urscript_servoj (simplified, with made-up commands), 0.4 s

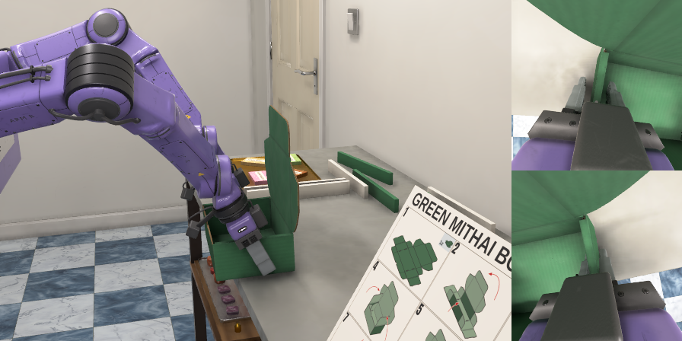R joints 108 24 41 92 -94 -46 95, 606 -155 23, 45 -2 -89, -5 -100 0, 13. L joints 115 2 30 85 -77 -34 89, 616 74 33, 46 -1 -89, -4 -100 0, 40. Torso joints 756. Base. Camera 376 -1270 539, 18 94 -27, 98 -20 -3
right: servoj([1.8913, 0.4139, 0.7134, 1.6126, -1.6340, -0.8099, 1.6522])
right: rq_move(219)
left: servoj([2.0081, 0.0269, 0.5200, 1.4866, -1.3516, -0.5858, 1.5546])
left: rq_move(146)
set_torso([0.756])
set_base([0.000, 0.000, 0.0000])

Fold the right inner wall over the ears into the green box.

right: servoj([1.9755, 0.4423, 0.7235, 1.6743, -1.5958, -0.8561, 1.6567])
right: rq_move(244)
left: servoj([2.2201, 0.1602, 0.6592, 1.5826, -1.1177, -0.7988, 1.3984])
set_base([0.000, 0.000, -0.0002])
